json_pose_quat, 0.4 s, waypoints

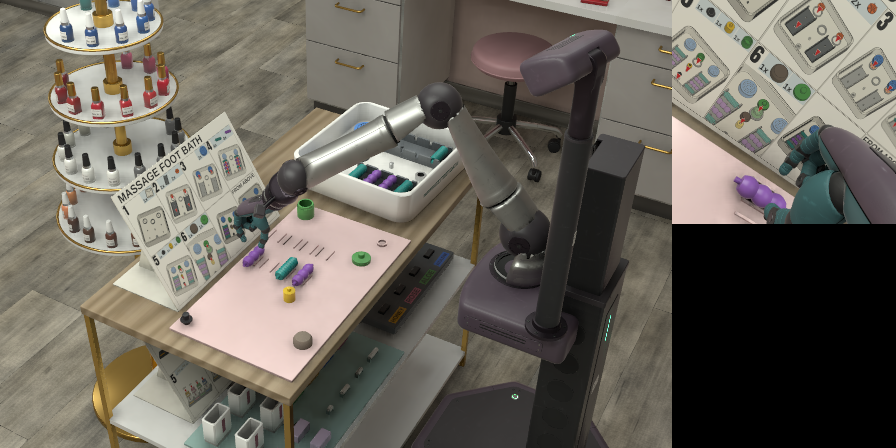R 641 235 69, 0 0 -100, 100 1 0, 20, tips 15 23 124, 15 71 126, 6 44 74, -10 41 66, -21 39 60. Base. Camera -449 1700 1474, 41 -69 -60, -86 -51 0
{"arm": {"position": [0.641, 0.235, 0.069], "rotation": [0.002, -0.703, -0.711, -0.001], "gripper": 0.020, "thumb": [0.015, 0.023, 0.124], "index": [0.015, 0.071, 0.126], "middle": [0.006, 0.044, 0.074], "ring": [-0.010, 0.041, 0.066], "little": [-0.021, 0.039, 0.060]}, "base": [0.000, 0.000, 0.000]}

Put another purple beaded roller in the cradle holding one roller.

{"arm": {"position": [0.640, 0.235, 0.029], "rotation": [0.002, -0.706, -0.708, -0.001], "thumb": [0.015, 0.022, 0.124], "index": [0.015, 0.071, 0.125], "middle": [0.006, 0.043, 0.074]}}
